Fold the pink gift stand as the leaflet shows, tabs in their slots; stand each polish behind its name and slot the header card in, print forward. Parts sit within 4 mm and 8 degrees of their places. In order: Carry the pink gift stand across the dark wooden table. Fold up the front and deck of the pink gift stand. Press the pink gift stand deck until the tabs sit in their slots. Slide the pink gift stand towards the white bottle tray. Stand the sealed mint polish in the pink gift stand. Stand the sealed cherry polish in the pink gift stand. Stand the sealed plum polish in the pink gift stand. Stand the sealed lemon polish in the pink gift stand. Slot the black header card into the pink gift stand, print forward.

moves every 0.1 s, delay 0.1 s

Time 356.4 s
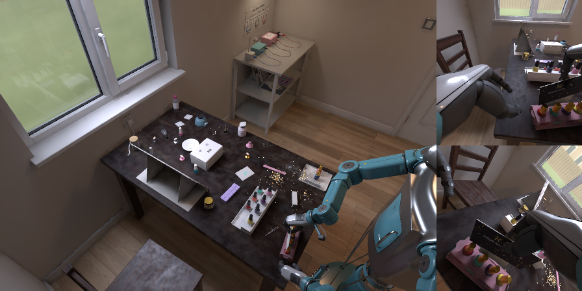C545 R586792396495600501406495534000t515539624i521549625m504550625e657744445 L576793358514574566598500479022t515479624i515427626m507457574e630738262

hold
Rt505531484m500491496
hold
hold
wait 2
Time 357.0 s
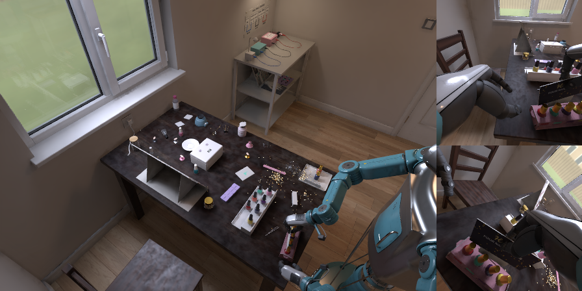C545 R586792396496600501406495534000t515539624i521549625m503550625e657744445 L576793358514574566598500479022t515479624i515427626m507457574e630738262

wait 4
R499502501499500501500
R499503501498500501500
R498504501498500501500
R498504501498500501500
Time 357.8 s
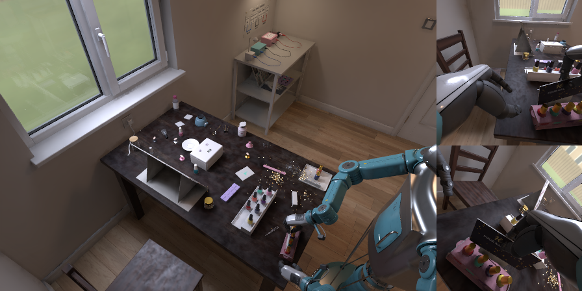C545 R585793397495600500406495534000t515539624i521549625m502550625e658745446 L576793358514574566598500479022t515479624i515427626m507457574e630738262

R499505501499500501500
R500505502
R501503503
R501501504
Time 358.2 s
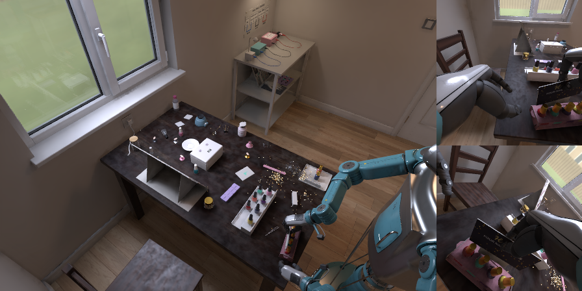C545 R585795397493600498406494534000t515539624i521549625m502550625e659746446 L576793358514574566598500479022t515479624i515427626m507457574e630738262

R501501505
R502500505
R502500504
R501501504
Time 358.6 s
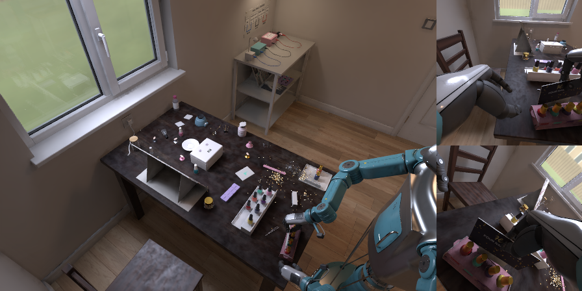C545 R585795399493600498406494534000t515539624i521549625m502550625e660746448 L576793358514574566598500479022t515479624i515427626m507457574e630738262

R501501505
R502500505
R502500505
R501500504500501500500
